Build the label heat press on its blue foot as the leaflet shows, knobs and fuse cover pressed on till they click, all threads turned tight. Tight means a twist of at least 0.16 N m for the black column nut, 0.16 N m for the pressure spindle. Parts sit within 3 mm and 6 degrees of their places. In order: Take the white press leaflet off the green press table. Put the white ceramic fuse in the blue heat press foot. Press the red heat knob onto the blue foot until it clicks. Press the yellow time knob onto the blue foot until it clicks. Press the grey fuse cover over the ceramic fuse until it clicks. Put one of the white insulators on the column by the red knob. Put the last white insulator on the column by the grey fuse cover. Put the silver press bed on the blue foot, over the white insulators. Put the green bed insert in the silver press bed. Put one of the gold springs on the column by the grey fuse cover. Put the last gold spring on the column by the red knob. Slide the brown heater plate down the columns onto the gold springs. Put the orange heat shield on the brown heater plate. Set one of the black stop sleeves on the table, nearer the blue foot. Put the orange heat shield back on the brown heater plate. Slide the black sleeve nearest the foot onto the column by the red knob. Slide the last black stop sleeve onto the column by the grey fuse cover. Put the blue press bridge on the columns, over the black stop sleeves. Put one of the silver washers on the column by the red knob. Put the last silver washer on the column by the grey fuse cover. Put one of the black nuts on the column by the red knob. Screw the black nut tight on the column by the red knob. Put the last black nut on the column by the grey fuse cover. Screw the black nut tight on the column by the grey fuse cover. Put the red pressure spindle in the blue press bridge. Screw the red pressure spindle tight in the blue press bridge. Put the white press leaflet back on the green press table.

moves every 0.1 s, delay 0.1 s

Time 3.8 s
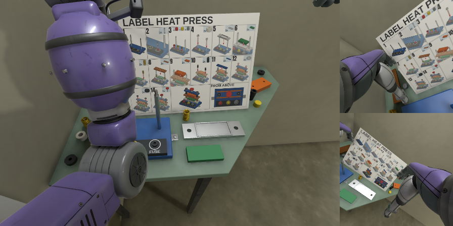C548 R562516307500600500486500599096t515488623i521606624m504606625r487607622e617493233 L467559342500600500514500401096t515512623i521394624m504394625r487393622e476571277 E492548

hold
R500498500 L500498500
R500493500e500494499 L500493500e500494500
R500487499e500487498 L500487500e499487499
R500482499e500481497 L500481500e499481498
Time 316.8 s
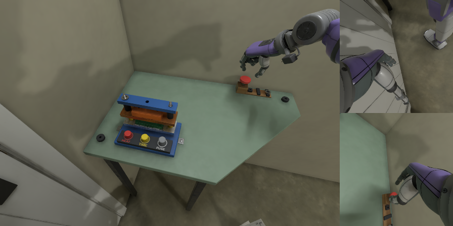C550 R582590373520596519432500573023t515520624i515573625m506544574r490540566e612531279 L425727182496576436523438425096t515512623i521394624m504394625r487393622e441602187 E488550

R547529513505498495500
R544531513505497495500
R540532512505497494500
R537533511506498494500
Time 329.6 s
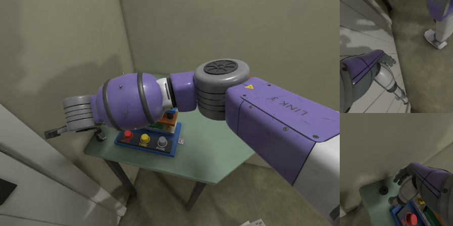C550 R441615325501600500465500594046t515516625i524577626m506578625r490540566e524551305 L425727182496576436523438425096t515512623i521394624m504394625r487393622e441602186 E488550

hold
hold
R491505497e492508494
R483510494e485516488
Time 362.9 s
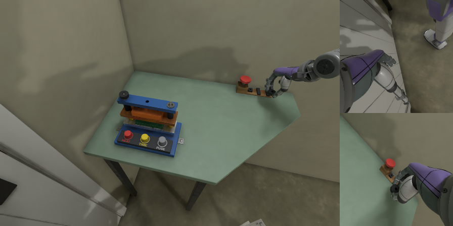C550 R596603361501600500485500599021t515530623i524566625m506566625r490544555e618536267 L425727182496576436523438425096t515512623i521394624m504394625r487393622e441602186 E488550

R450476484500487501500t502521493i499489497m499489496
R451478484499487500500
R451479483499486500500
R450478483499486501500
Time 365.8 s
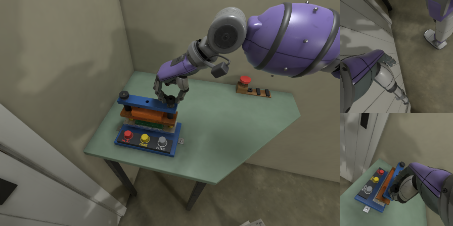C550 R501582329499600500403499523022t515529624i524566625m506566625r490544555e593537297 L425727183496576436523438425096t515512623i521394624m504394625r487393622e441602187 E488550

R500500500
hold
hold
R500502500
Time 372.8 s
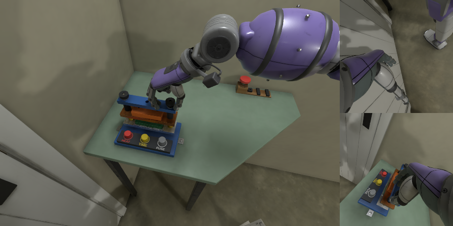C550 R499584324500600500403500523038t515520624i523573625m506572626r490540566e592536298 L425727183496576436523438425096t515512623i521394624m504394625r487393622e441602187 E488550

R518501537
R500501539m499497499e486499510
R482501524m500495498e478498515
R476500491t499499500m500499499e485498510
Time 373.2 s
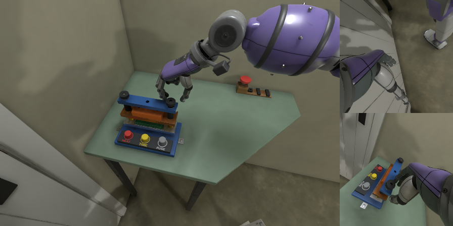C550 R501584335500600499403500523036t516522624i523573625m506572625r490540566e590536299 L425727182496576436523438425096t515512623i521394624m504394625r487393622e441602187 E488550

R481500464e497498502
R490500465t501500500
R494500481t508507500
Rt504505500
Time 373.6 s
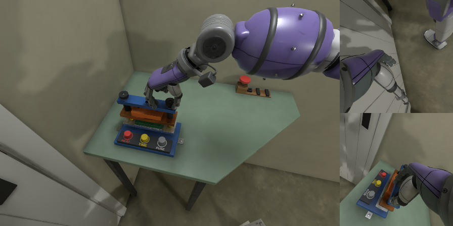C550 R495584325500600500403500523039t514519624i523573625m506572625r490540566e590535299 L425727183496576436523438425096t515512623i521394624m504394625r487393622e441602187 E488550

Rt501502500
hold
Rt499500500
R505500499
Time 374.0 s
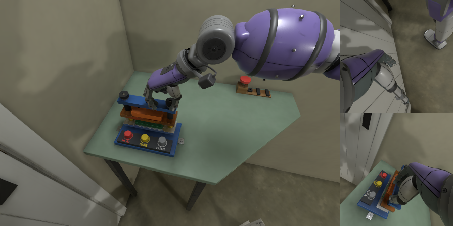C550 R495584325500600500403500523036t516522624i523573625m506572625r490540566e590536299 L425727183496576436523438425096t515512623i521394624m504394625r487393622e441602187 E488550

R518500496
R527500502
R524500525
R509500539
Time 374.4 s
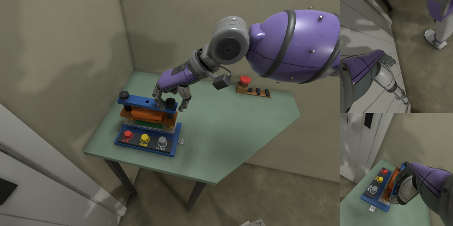C550 R503584328500600500403500523040t515522624i523573625m507579626r490540566e596536296 L425727183496577436523438425096t515512623i521394624m504394625r487393622e441602187 E488550

R490501532m499493499
R477501508i499494499e480497514
R477500476i500499500
R490499460
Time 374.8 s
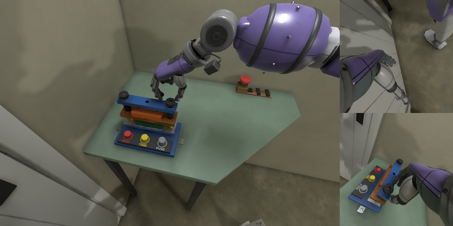C550 R498584333500600499403501523036t514521624i523572625m506572625r490540566e590536299 L425727182496576436523438425096t515512623i521394624m504394625r487393622e441602186 E488550

R510499468t506503500
R523500492t506507500
R523501525t502502500
R509501540
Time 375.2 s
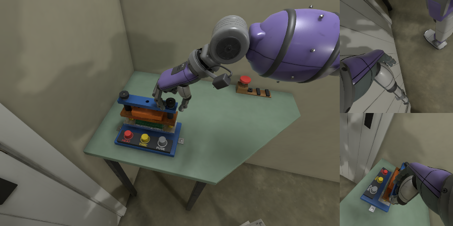C550 R503584328500600500403500523039t516522624i524573625m507578626r490540566e596536296 L425727183496577436523438425096t515512623i521394624m504394625r487393622e441602187 E488550

R490501532t499499500e480499514
R478501508i499495499e481497513
R477500475
R490500460
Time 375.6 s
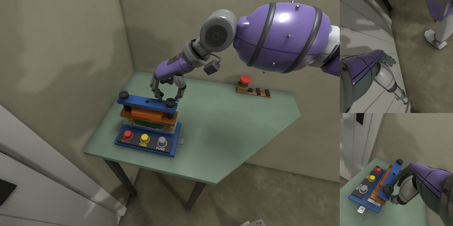C550 R498584332501600500403501524039t510518624i524572625m506572625r490540566e590535299 L425727182496576436523438425096t515512623i521394624m504394625r487393622e442602187 E488550

R511500467
R524500493t506507500i500501500
R523500525t502502500
R509500540t500501500
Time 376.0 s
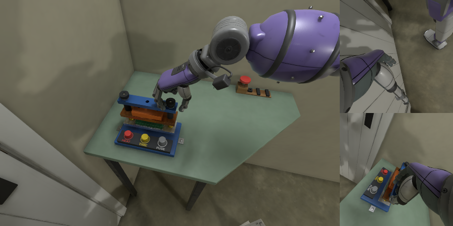C550 R503584325500600500403500523038t516521624i524572625m507576626r490540566e595535296 L425727183496577436523438425096t515512623i521394624m504394625r487393622e441602187 E488550

R490501534e481498514
R477501508i499495500
R477499475
R491499460
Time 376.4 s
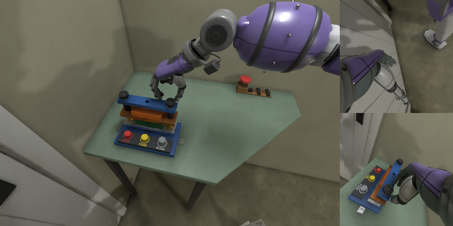C550 R498584333500600499403501523037t514521624i524573625m506572625r490540566e590535299 L425727182496576436523438425096t515512623i521394624m504394625r487393622e441602186 E488550

R511500468t507504500
R523500494t506506500
R522500525t501501500
R510501540e493498505
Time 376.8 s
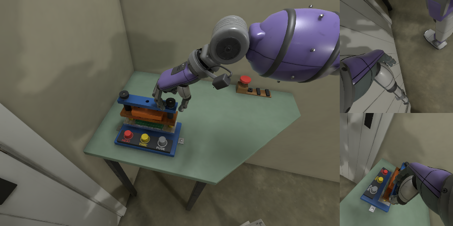C550 R503584328500600500403500523039t516521624i524573626m507578626r490540566e596535296 L425727183496577436523438425096t515512623i521394624m504394625r487393622e441602186 E488550

R490502532
R478501508
R477500475
R490499460
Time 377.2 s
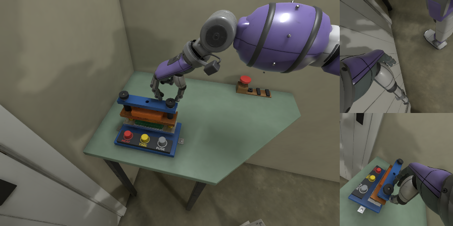C550 R498585333500600499403501523037t514521624i524572626m506572625r490540566e590535299 L425727182496576436523438425096t515512623i521394624m504394625r487393622e441602186 E488550

R511499467
R523500494t505506500
R523501525t501502500
R509501540e493499505
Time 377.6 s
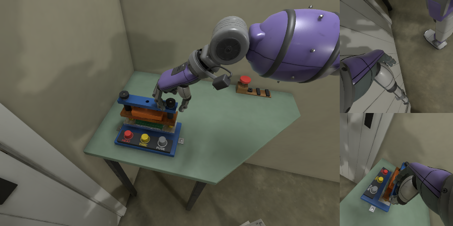C550 R503584328500600500403500523039t516521625i524572625m507578626r490540566e596535296 L425727183496577436523438425096t515512623i521394624m504394625r487393622e441602187 E488550

R491501533e480498514
R478501508e481499513
R477500475e491499506
R491499461e507496496
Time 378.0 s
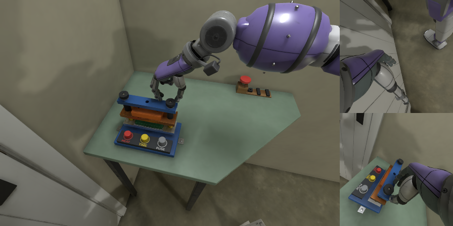C550 R498585333500600499403501523037t514521625i524572626m506572625r490540566e590535299 L425727182496576436523438425096t515512623i521394624m504394625r487393622e441602186 E488550

R510499468
R523500494t505506499
R523501525t501501500
R509501539
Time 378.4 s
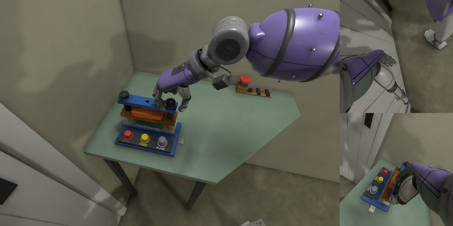C550 R503584325500600500403500523038t516522624i524572625m507576626r490540566e595534296 L425727183496577436523438425096t515512623i521394624m504394625r487393622e441602187 E488550

R490501532
R477501509
R478500475
R486499461e502495499
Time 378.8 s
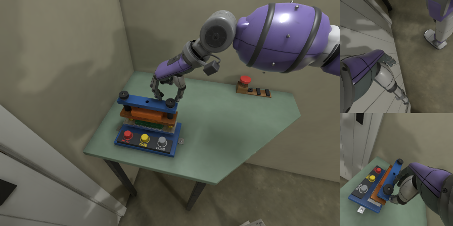C550 R498585333500600499403501523037t514520625i524572626m506572625r490540566e590535299 L425727182496576436523438425096t515512623i521394624m504394625r487393622e441602186 E488550

R492499472
Rt506508499
Rt501502500
hold
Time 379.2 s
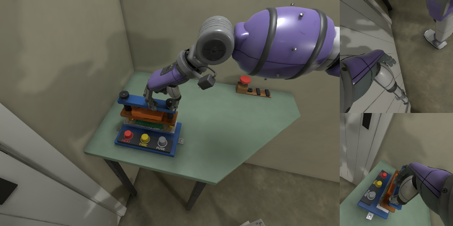C550 R495585325500600500403500523035t516522624i524572625m506572625r490540566e590534299 L425727182496576436523438425096t515512623i521394624m504394625r487393622e442602187 E488550

hold
R514500496
R527500497
R527500517
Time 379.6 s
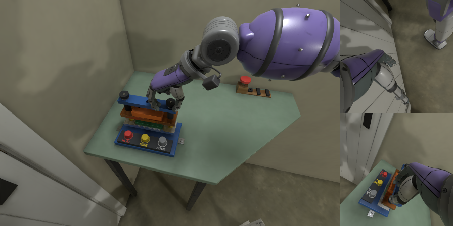C550 R499585324500600500403500524036t515521625i524572625m506572625r490540566e592534298 L425727183496576436523438425096t515512623i521394624m504394625r487393622e442602187 E488550

R515500538
R495501538
R480501519
R476501484e487496509
